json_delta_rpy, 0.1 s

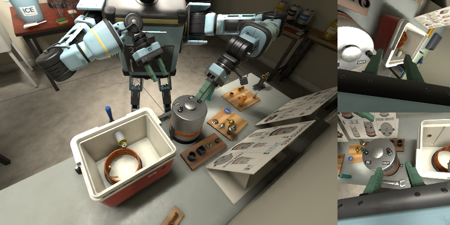R 361 49 1117, 48 47 -74, 70 -71 0, 50. L 478 203 1107, 38 -55 -74, 50 -55 67, 48. Base. Camera 920 21 1542, -64 9 -76, 7 100 6

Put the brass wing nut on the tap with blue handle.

{"base": {"forward": -7.5, "left": 17.0, "turn_left": 1.9}}
